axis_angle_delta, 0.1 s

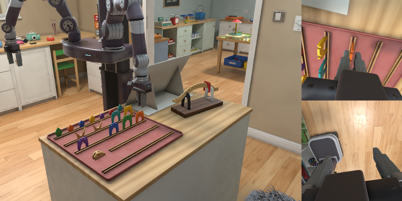R 323 -432 198, 0 0 -100, 0 -100 0, 94. L 198 496 105, -1 0 -100, 12 99 -1, 14. Base. Camera 1178 1270 650, -74 -54 -39, -59 81 0

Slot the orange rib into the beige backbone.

right position: 0.0 0.0 0.0
left position: 0.1 -0.1 -1.0; rotation: -0.35 -0.94 0.00 0.4
base: 0.0 0.0 0.0
